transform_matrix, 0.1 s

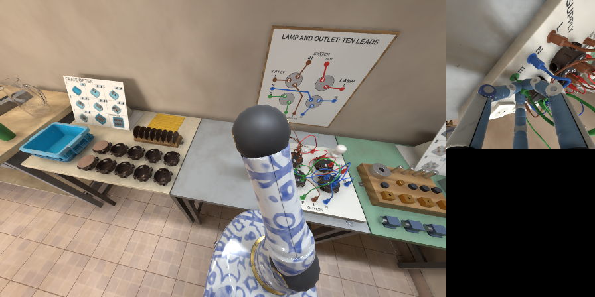R 425 -17 63, 14 -58 -80, 21 -77 60, 4, tips 0 -6 143, 11 4 144, -11 6 146. Base. Head 12 52. Camera 14 166 717, 61 12 -78, 20 -98 0
matrix: 0.967 0.215 0.140 0.425 0.256 -0.770 -0.585 -0.017 -0.017 0.601 -0.799 0.063; gripper: 0.004; thumb: 0.000 -0.006 0.143; index: 0.011 0.004 0.144; middle: -0.011 0.006 0.146
base: 0.000 0.000 0.000
head: 0.202 0.900

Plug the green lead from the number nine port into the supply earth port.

matrix: 0.966 0.215 0.140 0.425 0.256 -0.770 -0.584 -0.018 -0.017 0.600 -0.800 0.054; gripper: 0.016; thumb: 0.000 0.003 0.138; index: -0.022 -0.003 0.120; middle: 0.022 -0.007 0.119
